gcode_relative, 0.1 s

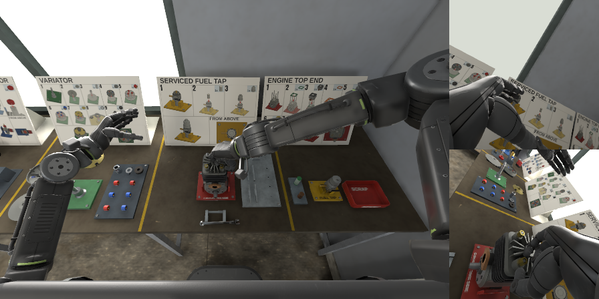R 432 8 180, 0 0 -100, 50 87 0, 12, tips 14 22 91, 15 56 92, 6 37 62, -9 34 55, -18 33 50. L 504 255 298, 38 -90 -22, -92 -35 -17, 81, tips 13 10 103, 18 -89 104, 3 -89 105, -11 -90 102, -24 -88 86. Base. Head 0 53. Camera 128 1 673, 60 0 -80, 0 -100 0

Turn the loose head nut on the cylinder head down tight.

T1 G91 G1 X0.0 Y0.0 Z0.0 A0.0 B0.0 C0.0 S9.7
T1 M100 (thumb) 1.3 1.8 0.3
T1 M100 (index) 0.0 -3.0 0.0
